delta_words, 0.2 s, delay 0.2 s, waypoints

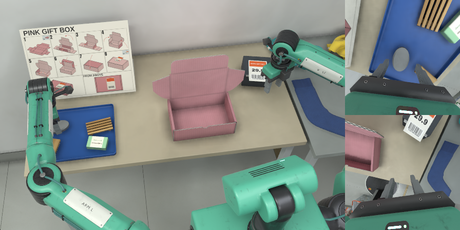R 349 1089 903, 0 100 0, 83 0 55, 45. L -468 1236 850, 0 100 0, 38 0 -93, 75. Base. Camera 1286, -1 81 58, 100 1 0

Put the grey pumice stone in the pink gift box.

R right 0 L left 1 down 31 away 3 cw 1 B500500500
